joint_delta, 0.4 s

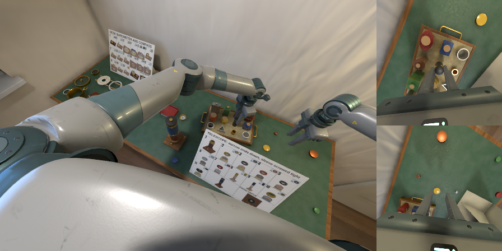R joints 65 57 -84 104 -107 78 -50, 557 -358 178, 1 0 -100, -99 -15 -1, 41. L joints 71 -6 -104 53 82 -69 3, 642 -106 91, 0 0 -100, -87 -50 0, 27. Torso joints 884. Base. Camera 120 19 812, 46 17 -87, 34 -94 0

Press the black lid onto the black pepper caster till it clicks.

L491495499484497504491515 B500500500
